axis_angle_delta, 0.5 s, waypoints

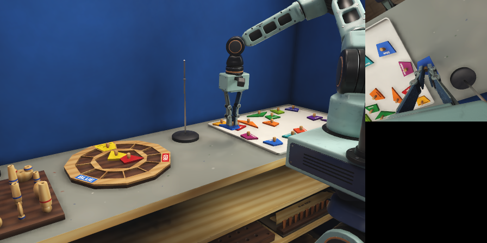R 506 -18 94, 4 -1 -100, 15 99 0, 11. Base. Camera -357 744 448, 81 -51 -30, -53 -85 -2

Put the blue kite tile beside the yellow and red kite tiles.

position: 0.8 14.7 0.0; rotation: 0.02 0.01 1.00 31.7; gripper: 0.0
base: 0.0 0.0 0.0
